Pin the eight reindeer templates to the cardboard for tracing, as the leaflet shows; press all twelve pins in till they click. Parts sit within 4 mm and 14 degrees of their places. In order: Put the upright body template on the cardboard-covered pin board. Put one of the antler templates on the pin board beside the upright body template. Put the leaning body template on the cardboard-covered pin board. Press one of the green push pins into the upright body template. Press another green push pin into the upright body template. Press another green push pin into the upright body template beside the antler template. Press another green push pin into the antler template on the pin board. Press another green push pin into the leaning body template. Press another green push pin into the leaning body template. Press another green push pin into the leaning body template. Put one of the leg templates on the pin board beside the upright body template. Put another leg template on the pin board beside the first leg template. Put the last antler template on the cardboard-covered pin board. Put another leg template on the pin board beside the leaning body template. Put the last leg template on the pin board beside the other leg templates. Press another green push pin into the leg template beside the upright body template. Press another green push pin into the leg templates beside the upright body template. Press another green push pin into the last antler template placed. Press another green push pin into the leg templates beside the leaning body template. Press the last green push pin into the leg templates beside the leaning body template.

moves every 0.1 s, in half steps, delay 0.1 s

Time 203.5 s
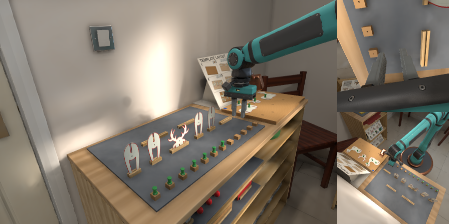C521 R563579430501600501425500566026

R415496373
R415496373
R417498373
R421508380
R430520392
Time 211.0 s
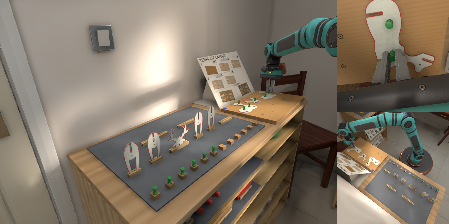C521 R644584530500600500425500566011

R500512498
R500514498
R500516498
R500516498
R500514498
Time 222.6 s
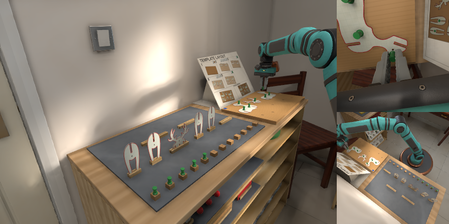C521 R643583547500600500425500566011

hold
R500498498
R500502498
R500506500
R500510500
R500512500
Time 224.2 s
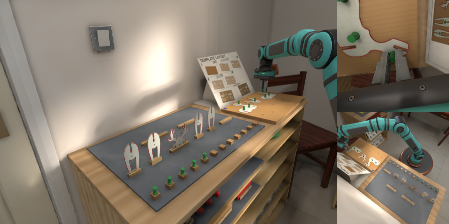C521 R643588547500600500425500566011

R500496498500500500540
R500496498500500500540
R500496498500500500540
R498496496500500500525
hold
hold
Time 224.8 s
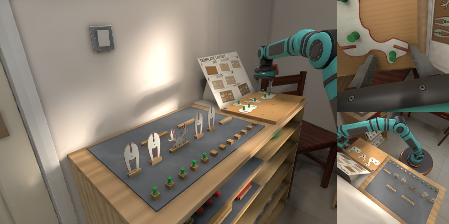C521 R643587547500600500425500566063

R500494498
R498472496
R493448490502498498500
R470440462506488496500
R444448429510476493500
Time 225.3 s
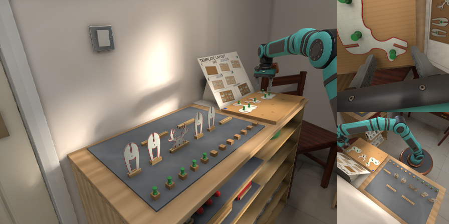C521 R642582546501600500424500565063

R420464402514466491500
R410474391515462489500
R409480387515462489500
R407482387516462491500
R409482385516462493500
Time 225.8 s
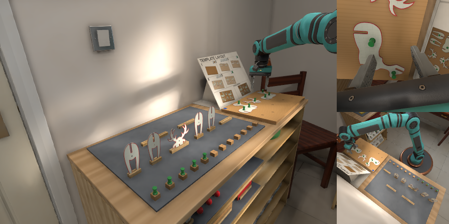C521 R625577525506599511410501544063

R407480387518462495500
R407480385518460495500
R407480385518460495500
R407482385518460497500
R405482385518462499500
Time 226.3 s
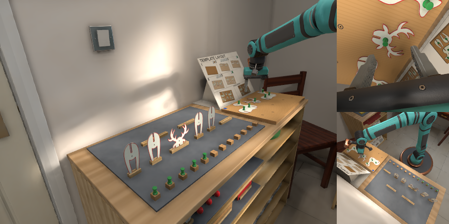C521 R606574503505597525402501518063

R405482385518462501500
R405480385518462501500
R407480383518460501500
R405480383518460503500
R405482383518460503500
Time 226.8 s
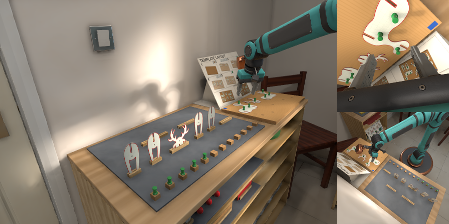C521 R587570480497593538400501490063

R405482383518460505500
R405482383518460507500
R405482383518460507500
R405480383519460509500
R405480383517458509500
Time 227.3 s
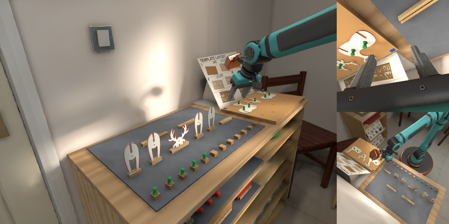C521 R570568459484587546406501466063

R405480383517458511500
R405482383515458511500
R403486387515460513500
R404492395513462513500
R416508431509470512500
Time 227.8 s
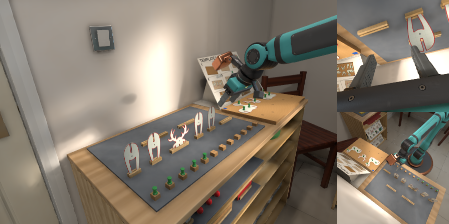C521 R549564433463579549421501439063

R434528470504480508500
R460530498
hold
hold
hold
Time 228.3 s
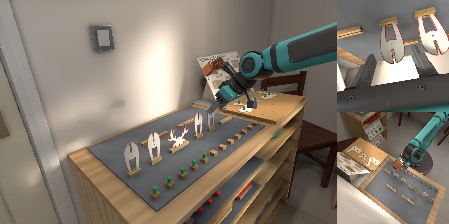C521 R541569430456577547427500432063

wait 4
R502498500
hold
hold
hold
R494510506
R487520513
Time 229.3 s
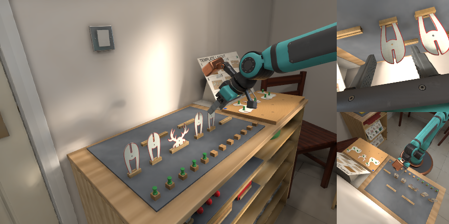C521 R541569430456577547426500432063

R481532521
R481532521
R487522515
hold
hold
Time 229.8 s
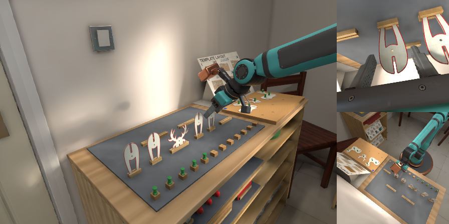C521 R537575434456577547426500432063

hold
R502498498502500500481
hold
hold
R500496498
R500494498
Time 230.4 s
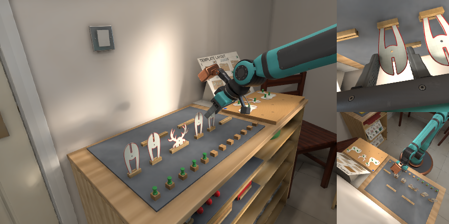C521 R537575434456576548426500432048

R500476498500500500495
R504458500
R516442501496500498500
R534442506492500494500
R569460514485500487500
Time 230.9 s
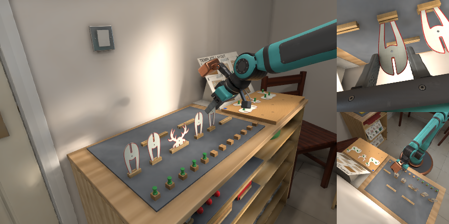C521 R539567434457578546427500432048

R603484522479500479500
R630502527475500475500
R642510528472500474500
R644512528472500472500
R644512528470500472500
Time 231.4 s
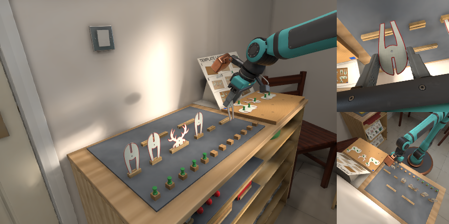C521 R562566439469589532427499432048

R644512528470500472500
R644512530470500472500
R644512530472500472500
R644512530472500470500
R644514530472500470500
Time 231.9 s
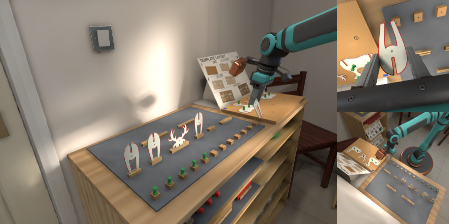C521 R591569446487598514427499432048

R632516530472498472500
R588528533479500479500
R536538536
R492544539
R470544540
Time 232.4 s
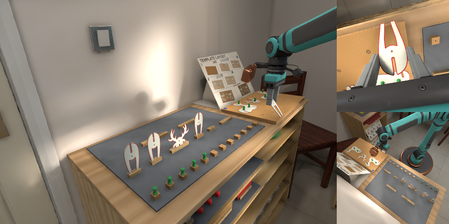C521 R607575453499600500427500432048

R466544536
R470548530
R477552523
R483552515500500500500
R490538509
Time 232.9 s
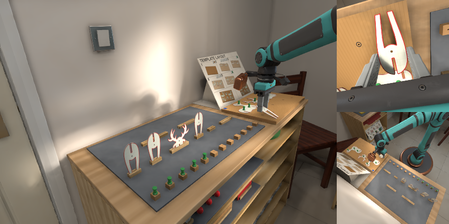C521 R601585459500600500427500432049

hold
hold
hold
hold
R500502498
R500504498
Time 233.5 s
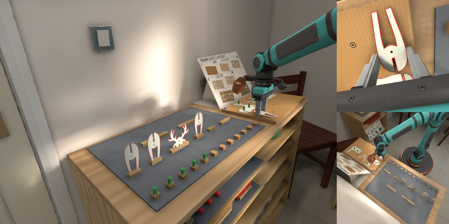C521 R601588460500600500427500432048

R500506498
hold
hold
hold
R500498498500500500515
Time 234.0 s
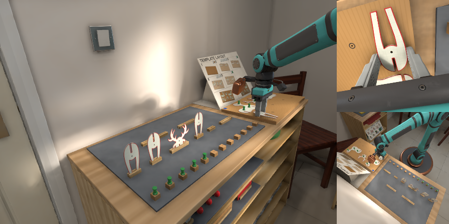C521 R601589460500600500427500432048

hold
hold
hold
R500494496
R494474492502500502500
R481454485504500504500
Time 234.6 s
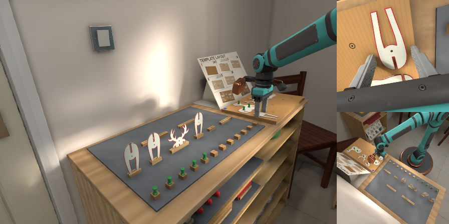C521 R601589460500600500427500432063

R450444465511500509500
R415450445517500517500
R390458426523500521500
R379462419525500525500
R375462417525500525500
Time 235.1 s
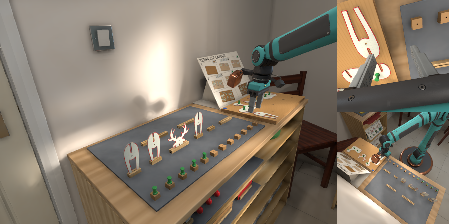C521 R585579449490599511427501432063

R375464419525500525500
R375464419525500525500
R375464419525500525500
R375462417526500527500
R375462417526500527500
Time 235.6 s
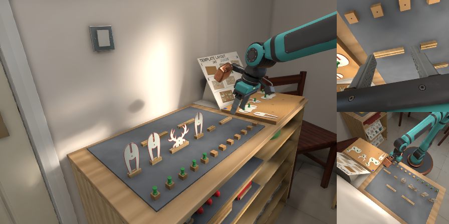C521 R560572433475593529427501432063

R375462417526500527500
R377464419523500525500
R375468423523500525500
R380478431523500525500
R399500458517500519500
